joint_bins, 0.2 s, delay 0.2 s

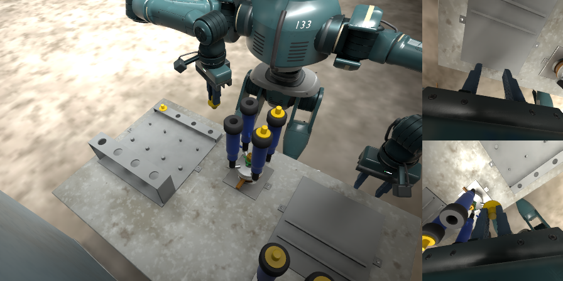R joints 113 32 -92 108 -68 94 -74, 391 -93 1061, -1 -1 -100, -50 -87 1, 15. L joints 101 74 -99 108 -87 90 -147, 416 367 950, 1 0 -100, -4 -100 0, 40. Torso joints 363. Base. Camera 868 186 1537, -54 -34 -77, -48 88 -5

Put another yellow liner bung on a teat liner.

129 108 130 103 129 132 124 20 128 128 128 128 128 128 128 93 128 128 128 128
